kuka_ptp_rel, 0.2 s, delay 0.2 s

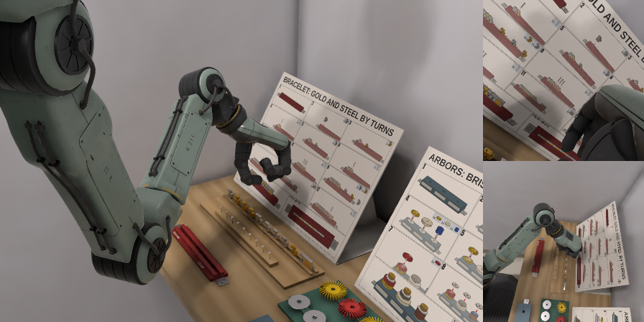R joints -42 15 111 -31 -101 29, 535 273 127, 0 -15 -99, 100 -5 1, 3, tips 22 41 129, 24 72 131, 8 52 90, -13 48 80. Torso joints 650. Camera -12 -724 756, 39 80 -45, 89 -45 -2

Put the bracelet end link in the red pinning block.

PTP_REL {A1 -0.81, A2 -0.32, A3 -3.81, A4 -0.12, A5 3.16, A6 2.78}
GRIP(2.7)
